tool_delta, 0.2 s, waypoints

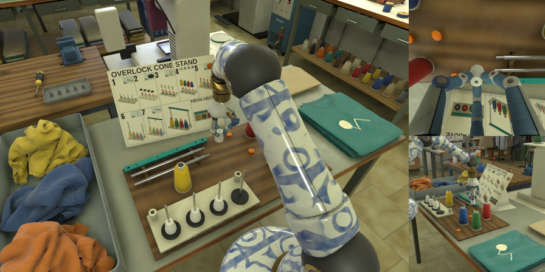R 51 625 667, -1 100 0, -100 -1 4, 18, tips 0 -17 146, 14 9 145, -15 9 145. Base. Camera 732, -1 70 72, 100 1 0

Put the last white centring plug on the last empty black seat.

R546487469501501500486t500506498i493496497m507496497 B500500500
